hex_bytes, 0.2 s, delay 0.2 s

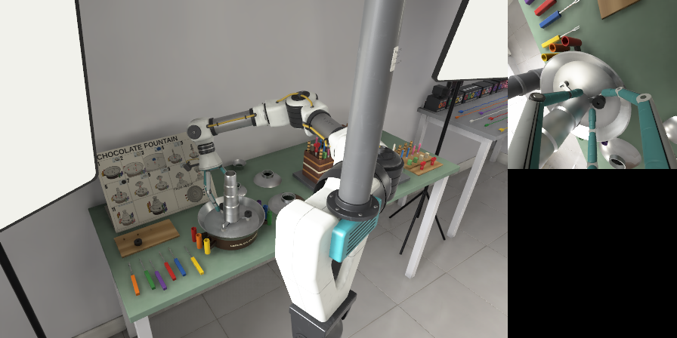R -115 806 1055, 22 92 -32, 27 26 93, 43, tips 0 -28 199, 24 15 199, -24 14 199. Base. Camera 907, 0 52 85, 100 -1 0

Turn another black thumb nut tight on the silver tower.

7FB8327F2800804B4CC08800800800800800800800800800800800800
